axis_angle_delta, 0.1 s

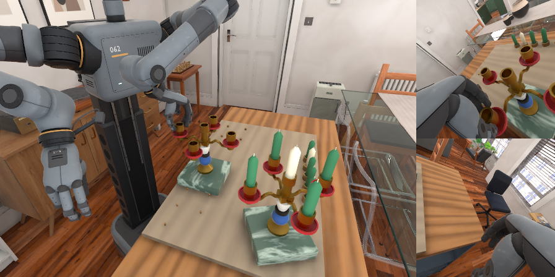R 416 -367 180, 0 1 -100, 88 -47 -1, 49, tips 16 14 123, 27 80 125, 6 80 124, -13 40 67. L 361 -21 216, 2 -1 -100, -10 -99 0, 30, tips 17 -23 124, 26 -70 125, 6 -69 124, -14 -42 56. Base. Camera 869 -441 567, -57 63 -53, 75 67 -1

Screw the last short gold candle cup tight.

right position: 0.1 0.0 0.0; gripper: 4.9; thumb: 0.0 0.0 0.0; ring: 0.0 0.0 0.0
left position: 0.1 0.1 0.0; rotation: -0.02 0.02 1.00 26.6; gripper: 3.1; thumb: 0.0 0.1 0.0; index: 0.0 0.0 0.0; middle: 0.0 -0.1 0.0; ring: 0.0 0.0 0.2
base: 0.0 0.0 0.0
